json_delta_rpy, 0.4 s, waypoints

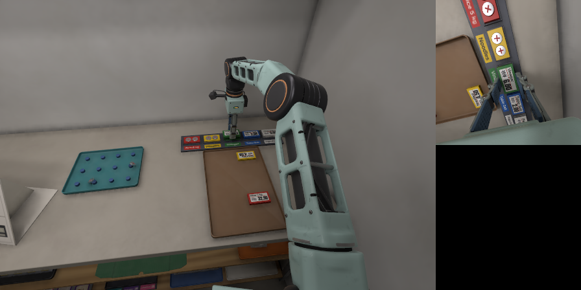R 682 153 55, 0 0 -100, 98 21 0, 39. Base. Camera 1 143 639, 71 7 -70, 10 -99 0

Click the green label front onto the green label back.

{"arm": {"position": {"x": 0.0, "y": -1.5, "z": -10.1}, "grip": 0.22}}
